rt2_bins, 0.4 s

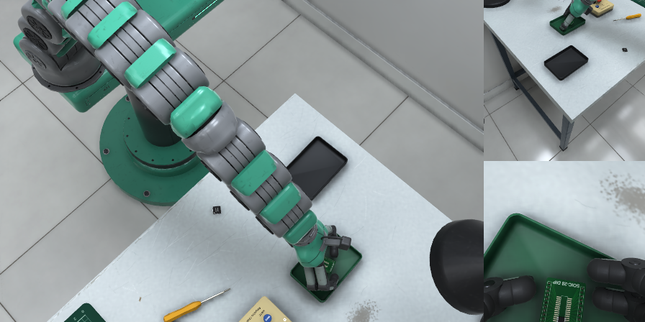R 837 -156 860, 52 15 -84, 48 -87 14, 37, tips 0 -29 129, 12 24 131, -12 27 131. L 444 191 1142, 57 -52 -64, -67 -74 0, 126, tips 0 75 145, 12 -74 147, -12 -74 147. Camera 884 -450 1963, -29 28 -92, 71 70 -1

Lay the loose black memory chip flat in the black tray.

0 107 121 161 129 132 107 187 128 130 128 128 128 128 128 128 128 128 128 128 128 128 128 0 128 128 128 128 128 128 128 128 128
